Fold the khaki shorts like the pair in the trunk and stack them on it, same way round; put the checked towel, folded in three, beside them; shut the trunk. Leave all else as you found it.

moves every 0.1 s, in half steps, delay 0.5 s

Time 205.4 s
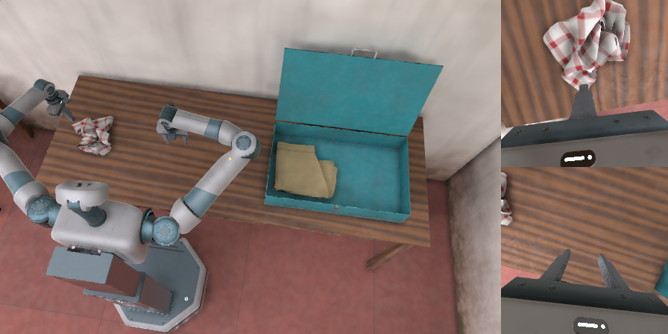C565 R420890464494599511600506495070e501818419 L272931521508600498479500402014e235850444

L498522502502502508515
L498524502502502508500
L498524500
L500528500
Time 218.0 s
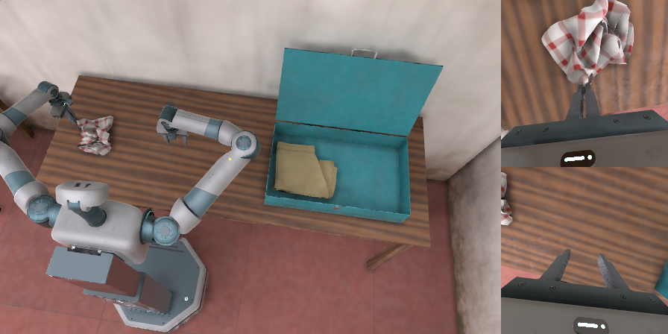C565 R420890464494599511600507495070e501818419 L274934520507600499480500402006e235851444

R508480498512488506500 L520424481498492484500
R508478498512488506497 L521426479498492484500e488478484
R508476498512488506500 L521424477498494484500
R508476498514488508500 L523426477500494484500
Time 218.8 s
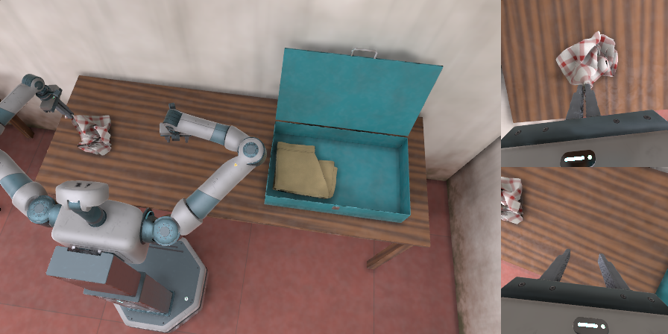C565 R422884464487597522599512508067e508819411 L279910515525597499489502401006e229844437

R510472498516484508500 L529428479500492484500
R508472496516484508500 L531428479498492484500e494482488
R508470496516484508500 L531428479498494484500e496480490
R508470496516484510500 L531428479498494484500
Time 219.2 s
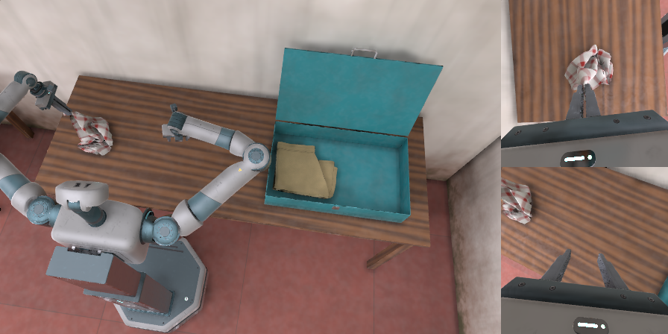C565 R423880464481594529597515517067e512820406 L283898512533594499493502400004e226842434

R510468498518482510500 L531428479500494484500
R510468496518482510500 L533428479500492484500
R510468496518482508500 L533430479500492484500
R508468496518484510497 L535430479498492484500
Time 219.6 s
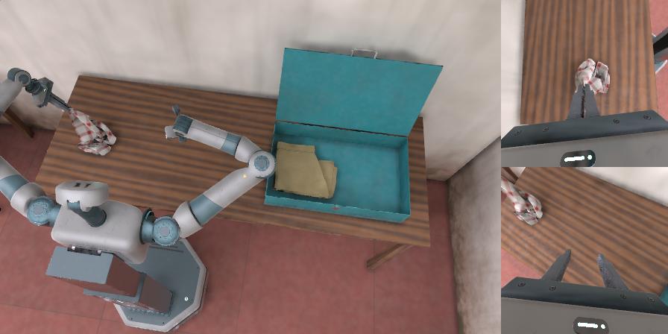C565 R424876464474590535595517527067e517823400 L288887509541591501498502400004e225839432

R508468496518482510497 L533430479498494484500
R510466496518482510500 L535430479498494484500
R510466496518482510500 L535432479500494484500e498488494
R510466496518484510500 L537432479502492484500e496486490
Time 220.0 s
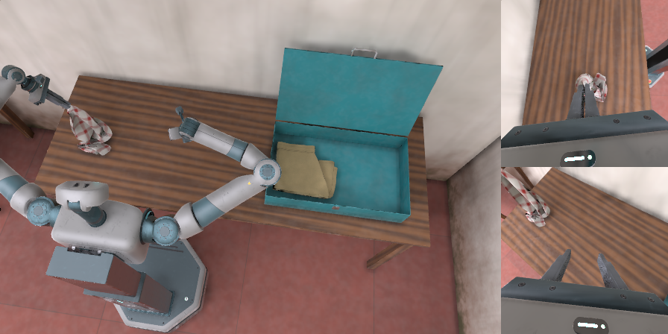C565 R426871464465584541591519538067e522826393 L293875506549587502502501400004e224837430

R510466496520484509500 L537432481504492482500e494486488
R508466496520482509500 L539432481504492482500
R508466494518482508500 L543432481504492482500
R508466494518482508500 L545432481504492484500
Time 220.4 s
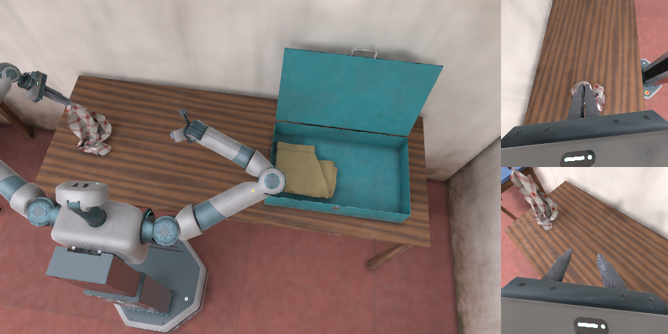C565 R427865463457578545585519549064e526830386 L299864503557582503506500400004e223836428

R508466494518484508500 L547434479504492484500
R510468494518484510500 L549432479504492484500
R508466494518484510500 L551432479504492484500
R510468494516484510500 L551432479504492482500
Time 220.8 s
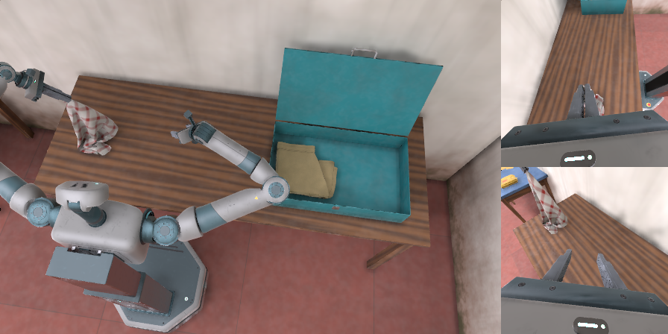C565 R429860463448570548579517559064e529833379 L305853500564576508511501401004e222833426

R508468494516484508500 L553434479504492482500e504484500
R508470494516484508500 L555436478504492482500e504484500
R506470494516484508500 L557434478504492484500e506480502
R508470494516484508497 L559434478504492484500
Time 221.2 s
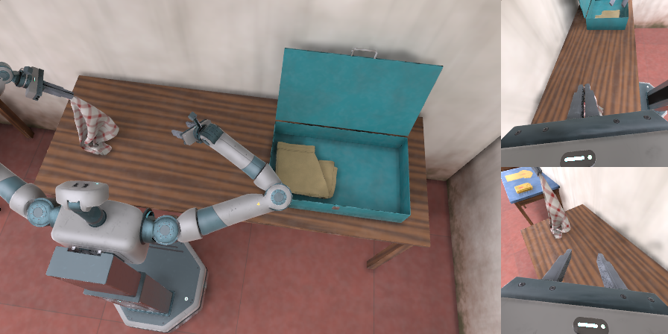C565 R430855462440563550572515568064e531836373 L313843497570570513516502401004e222832426

R508472494516486508500 L561434478504492484500
R508474494514486508500 L563436478504492482500
R506474494514488508500 L563436478504492482500
R506472494514488508500 L563436476504492482500
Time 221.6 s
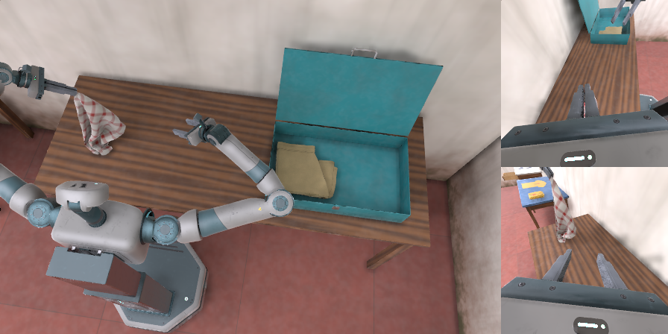C565 R431850462433555549565511575064e532839369 L322832494575563518521502402004e222829425

R506474494514488506500 L565436476504492484500e516474510
R506476494512488506500e502504490 L567436476506492484500e518472512
R504478494512490506500 L569436478504492484500e520468511
R504480494510490506500 L569438478504494482500e522468513
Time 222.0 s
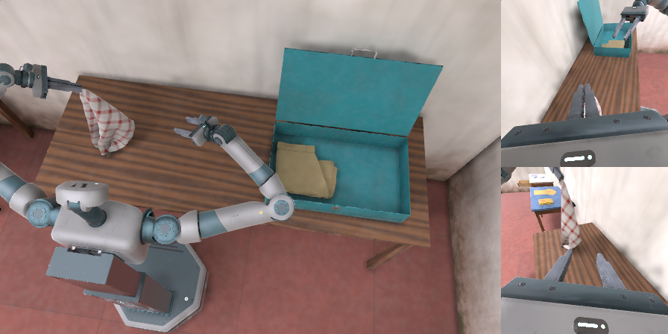C565 R432846461427548548558507581061e533841366 L333822491580556522526502403004e224826426

R504480494510492506500 L569438478504492482500e522468513
R504482494508492504500 L571438476504492482500e524470515
L571438476506492484500e528464515
L569442476504494484500e530464515
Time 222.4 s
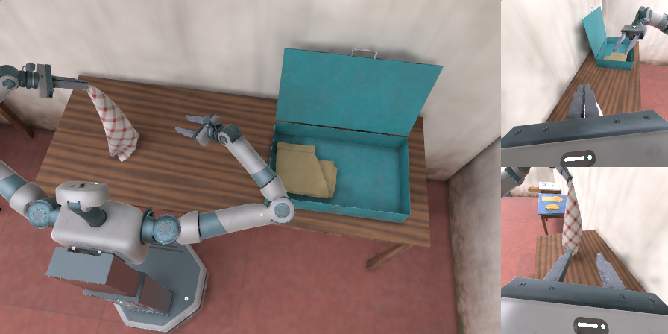C565 R433842460422542546552503585061e533842364 L344812488583548528530502405004e227822428

L550458483504496488500
hold
hold
hold
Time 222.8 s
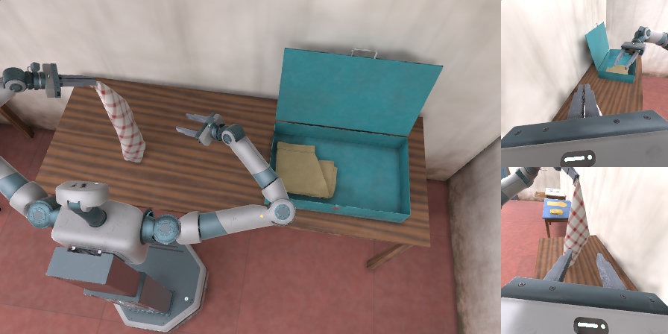C565 R434839460419538545548500588061e533843363 L356802485586539532535500406004e231816430

hold
hold
hold
hold
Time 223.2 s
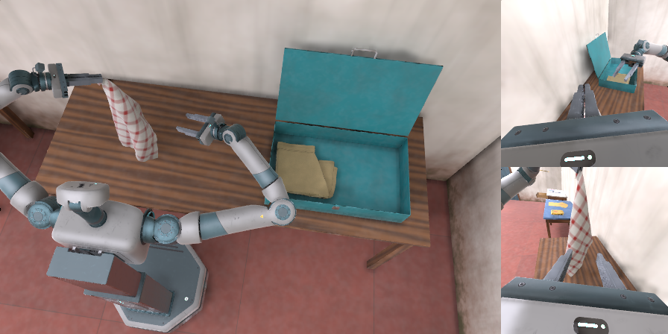C565 R434839460419538544548500588061e533843363 L362797483587535534536500407004e233812431

R498498498 L496500498
hold
hold
hold
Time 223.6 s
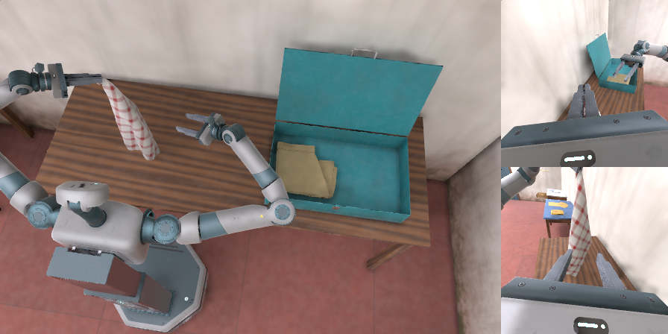C565 R434839460419538544548500588061e533843363 L362797483587534534536500407004e233812431

R498498498
hold
hold
hold
